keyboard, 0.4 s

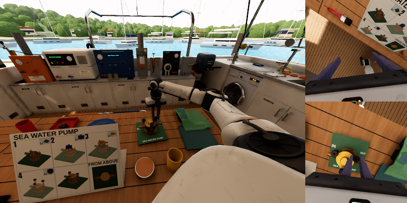R 21 487 545, 0 100 0, 95 0 33, 25. L -468 285 0, 0 100 0, 69 0 72, 128. Base. Head -46 33. Camera 595, 0 54 84, 100 0 0

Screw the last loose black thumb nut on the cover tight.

R> e41 x24
